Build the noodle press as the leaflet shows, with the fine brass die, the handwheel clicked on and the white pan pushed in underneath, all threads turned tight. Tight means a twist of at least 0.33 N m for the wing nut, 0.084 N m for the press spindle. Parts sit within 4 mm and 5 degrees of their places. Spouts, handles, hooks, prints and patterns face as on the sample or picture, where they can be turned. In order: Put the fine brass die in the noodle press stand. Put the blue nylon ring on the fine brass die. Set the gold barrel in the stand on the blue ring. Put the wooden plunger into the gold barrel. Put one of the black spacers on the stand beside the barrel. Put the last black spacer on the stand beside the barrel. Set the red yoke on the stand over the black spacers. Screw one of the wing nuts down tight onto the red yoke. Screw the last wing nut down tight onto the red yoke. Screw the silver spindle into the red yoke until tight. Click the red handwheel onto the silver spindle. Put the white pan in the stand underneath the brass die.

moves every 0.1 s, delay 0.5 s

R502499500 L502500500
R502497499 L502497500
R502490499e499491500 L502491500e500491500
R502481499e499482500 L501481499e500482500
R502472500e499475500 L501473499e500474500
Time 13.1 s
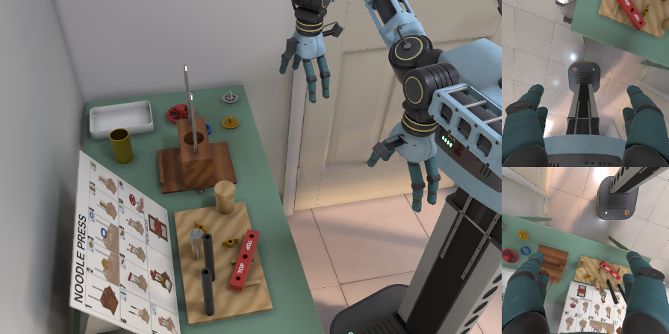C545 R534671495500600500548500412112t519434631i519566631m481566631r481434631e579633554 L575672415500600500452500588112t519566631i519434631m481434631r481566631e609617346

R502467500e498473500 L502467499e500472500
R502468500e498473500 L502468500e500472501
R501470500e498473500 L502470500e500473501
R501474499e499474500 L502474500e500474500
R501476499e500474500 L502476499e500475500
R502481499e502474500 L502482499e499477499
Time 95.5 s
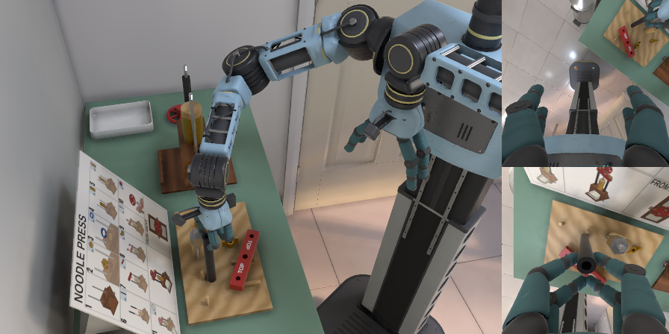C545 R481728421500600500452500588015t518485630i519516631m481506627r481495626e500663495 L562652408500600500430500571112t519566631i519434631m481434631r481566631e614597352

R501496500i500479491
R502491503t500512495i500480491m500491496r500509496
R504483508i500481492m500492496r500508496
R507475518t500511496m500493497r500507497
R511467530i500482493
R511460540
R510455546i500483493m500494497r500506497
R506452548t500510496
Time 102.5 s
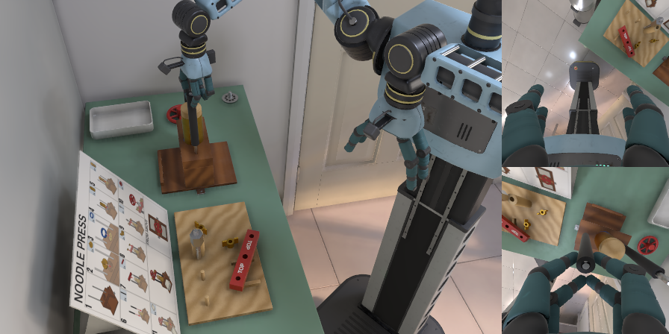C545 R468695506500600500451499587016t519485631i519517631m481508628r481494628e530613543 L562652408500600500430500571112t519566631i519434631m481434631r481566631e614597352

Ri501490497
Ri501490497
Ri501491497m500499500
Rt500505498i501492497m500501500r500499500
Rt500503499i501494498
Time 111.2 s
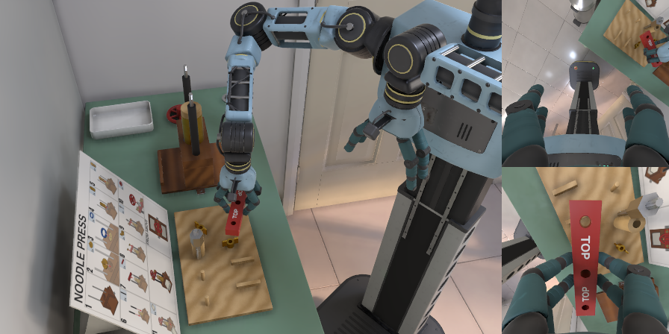C545 R493727453499600500401499512025t519479630i519521630m481521630r481479630e506643526 L562652408500600500430500571112t519566631i519434631m481434631r481566631e614597352

R489456551501493500500
R489458552500493499500t500524490m500463480r500536480
R489459553500493499500
R488461554500494500500
R486463555501494500500
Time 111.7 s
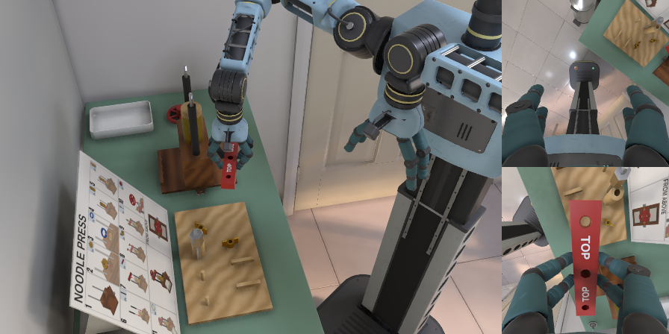C545 R489708474499600500400499502025t519479630i519521630m481521630r481479630e519619538 L562652408500600500430500571112t519566631i519434631m481434631r481566631e614597352

R482466555501493500500
R477469554501493500500
R472474551501493500500
R469479546501494500500
R472485535501495500500
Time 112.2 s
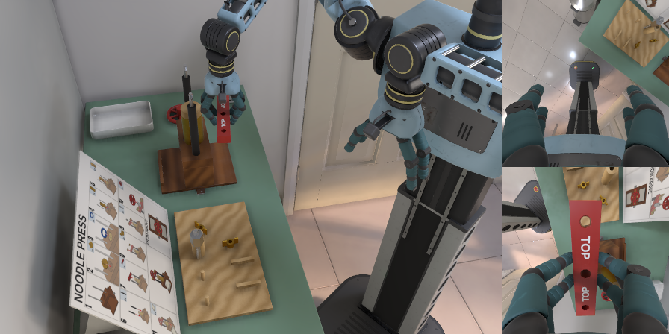C545 R484693493500600500400500493025t519479630i519521630m481521630r481479630e534608544 L562652408500600500430500571112t519566631i519434631m481434631r481566631e614597352

R479490524
R489494513
hold
hold
hold
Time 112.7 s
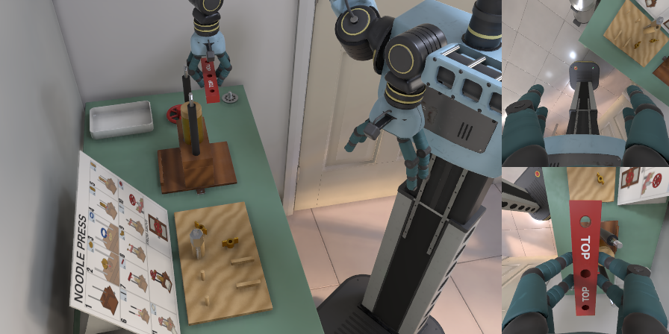C545 R473680517500600500402500483025t519479630i519521630m481521630r481479630e541606546 L562652408500600500430500571112t519566631i519434631m481434631r481566631e614597352

R501499500
hold
R499499499500499501500
R497499499
R493500497
